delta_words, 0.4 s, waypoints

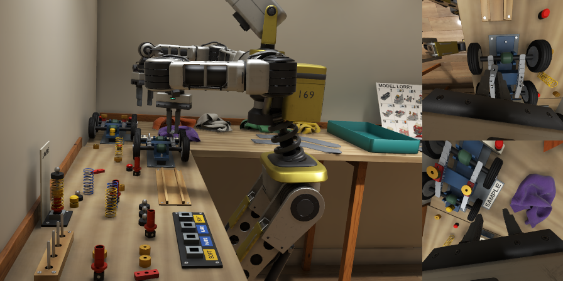R -252 234 1758, 0 100 0, 63 0 77, 44. L -109 274 1433, 0 100 -1, -99 0 12, 13. Base. Camera 384, 1 21 98, 100 -7 0

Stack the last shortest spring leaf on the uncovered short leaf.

R right 0 L left 2 down 2 away 41 ccw 16 close 13 B500500500
